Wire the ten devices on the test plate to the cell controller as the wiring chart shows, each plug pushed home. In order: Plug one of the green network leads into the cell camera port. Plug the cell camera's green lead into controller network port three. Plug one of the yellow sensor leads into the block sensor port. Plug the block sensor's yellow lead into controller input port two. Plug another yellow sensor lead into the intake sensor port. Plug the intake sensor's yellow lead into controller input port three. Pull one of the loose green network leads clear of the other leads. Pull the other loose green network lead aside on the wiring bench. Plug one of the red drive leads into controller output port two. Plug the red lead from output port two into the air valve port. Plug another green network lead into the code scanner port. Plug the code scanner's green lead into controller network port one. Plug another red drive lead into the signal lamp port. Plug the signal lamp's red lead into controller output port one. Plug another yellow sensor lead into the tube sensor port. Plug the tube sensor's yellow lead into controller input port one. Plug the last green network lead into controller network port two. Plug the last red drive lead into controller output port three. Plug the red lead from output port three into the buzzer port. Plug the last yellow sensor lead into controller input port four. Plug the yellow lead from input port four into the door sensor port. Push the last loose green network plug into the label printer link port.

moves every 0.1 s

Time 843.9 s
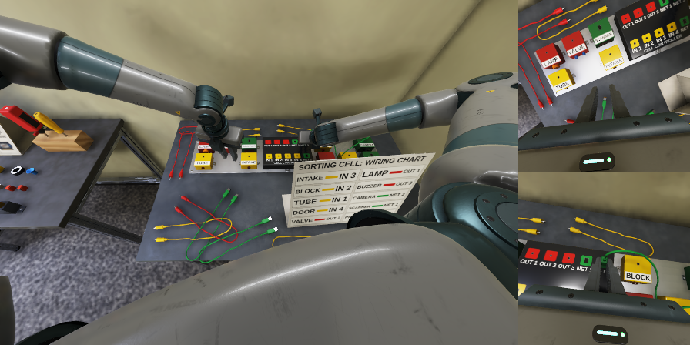C559 R553658387500579561600500501013e625563330 L471632342505598519597499476028e397525307 E481558

R499496498
R499494499499500500500
hold
R500493497
R500483493
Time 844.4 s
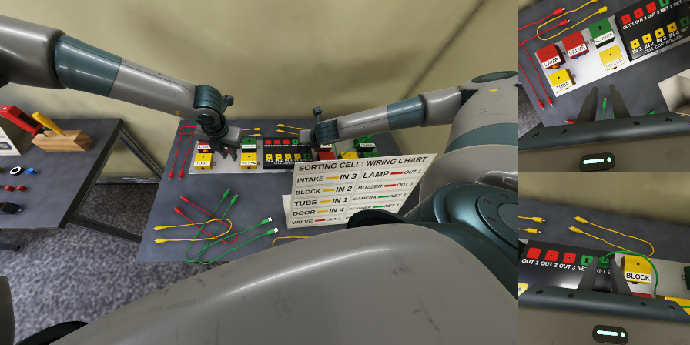C559 R553657385499580560600500501028e626562328 L471632341505598519597499476028e397525306 E481558

R500471489e507486495
R499460486498504500500
R497455485495509500500
R495460490492514500500
R493468495490517501500
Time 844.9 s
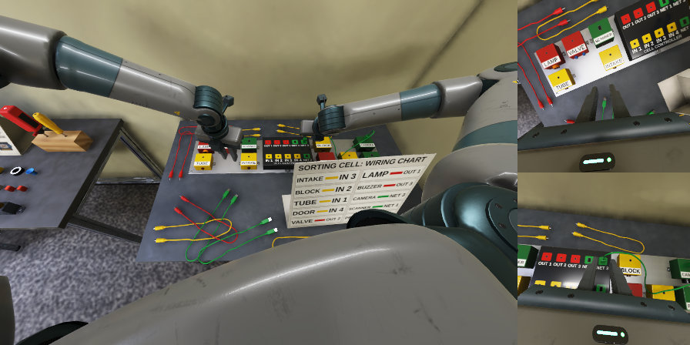C559 R552643381504583556600500493028e627556328 L471632341505598519597500476028e396525306 E481558

R491475502489519501500
R489479506489519502500
R488483510489519502500e472486524
R487488513490519503500
R486492516490520504500
